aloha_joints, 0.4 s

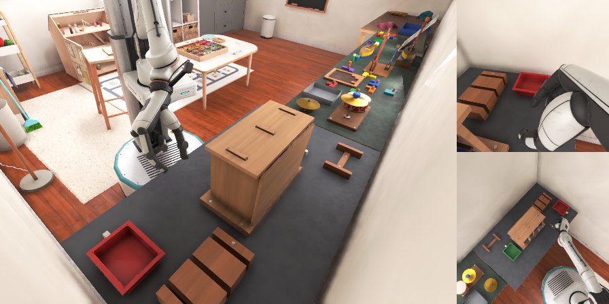R joints 16 20 104 -67 23 121, 750 -228 167, 56 15 -81, 22 -98 -3, 29, tips 21 31 177, 21 102 178, 9 61 104, -14 58 92, -30 55 85. Torso joints 416. Base. Camera 1220 -413 632, -58 48 -66, 59 81 6
[0.273, 0.353, 1.823, -1.161, 0.394, 2.110, 0.21, 0.021, 0.031, 0.177, 0.021, 0.102, 0.178, 0.009, 0.061, 0.104, -0.014, 0.058, 0.092, -0.030, 0.055, 0.085, 0.416, 0.000, 0.000, 0.000]

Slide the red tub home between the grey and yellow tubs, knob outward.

[0.429, 0.534, 1.589, -0.808, 0.435, 1.551, 0.21, 0.021, 0.031, 0.177, 0.021, 0.102, 0.178, 0.009, 0.062, 0.106, -0.014, 0.057, 0.093, -0.030, 0.055, 0.084, 0.416, 0.000, 0.000, 0.000]
